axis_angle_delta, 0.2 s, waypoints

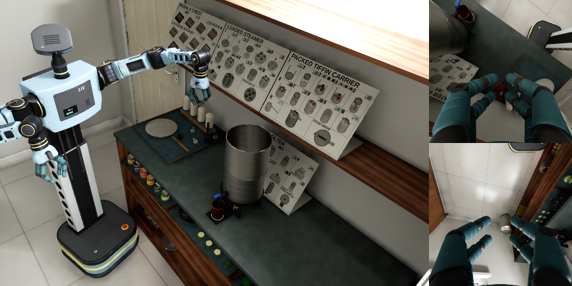R 383 -309 357, 29 0 -96, 0 100 0, 30, tips 18 -23 131, 19 23 131, -19 23 131, -19 -24 131. L 569 361 460, 1 -4 -100, -96 -28 0, 12, tips 18 16 129, 19 -12 128, -19 -15 132, -19 15 131. Base. Camera 1423 -740 1317, -44 65 -62, 80 59 5

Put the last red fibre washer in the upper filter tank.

right position: 0.0 0.0 0.0; gripper: 3.0; thumb: 0.0 -0.1 0.0; index: 0.0 0.0 0.0; middle: 0.0 0.1 0.0; ring: 0.0 0.0 0.0
left position: 0.0 0.0 0.0; rotation: 0.04 -0.01 1.00 0.3; gripper: 1.1; thumb: 0.0 0.0 0.0; index: 0.0 0.1 0.0; middle: 0.0 1.1 -0.4; ring: 0.0 -1.1 -0.4
base: -0.1 0.0 0.0
